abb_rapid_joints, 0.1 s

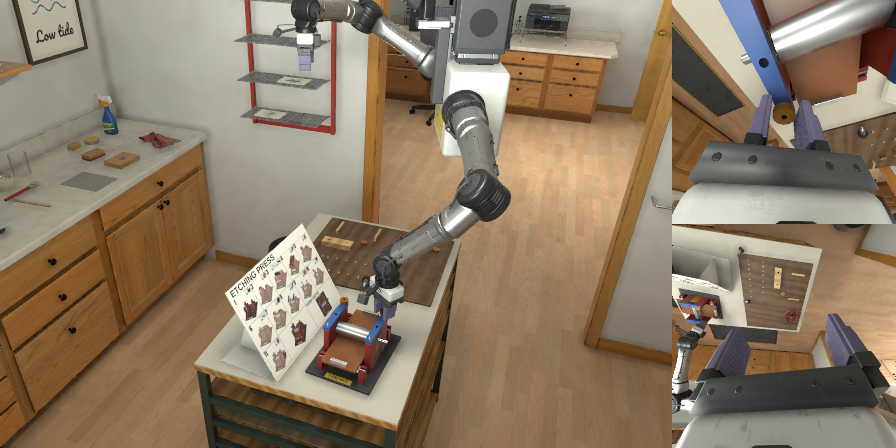R joints 122 21 -99 79 -62 98 -123, 544 -87 699, 0 0 -100, 0 -100 0, 94. L joints -18 85 -31 103 68 -43 61, 264 545 155, 2 0 -100, 61 -80 1, 30. Torso joints 747. Base. Camera 345 1841 1195, 4 -86 -50, -100 -5 1
T_ROB_R: MoveAbsJ [121.8,21.3,-99.2,79.1,-61.5,98.3,-122.6], vmax, fine, tool0;
T_ROB_R: g_MoveTo 94.0;
T_ROB_L: MoveAbsJ [-18.4,84.8,-31.1,103.5,67.7,-43.3,61.1], vmax, fine, tool0;
T_ROB_L: g_MoveTo 30.2;
Set_torso [747.5];
Set_base [0.0,0.0,0.0];

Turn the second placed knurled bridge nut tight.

T_ROB_L: MoveAbsJ [-19.7,84.8,-29.9,103.6,67.3,-43.1,88.1], vmax, fine, tool0;
Set_base [0.1,0.1,0.0];
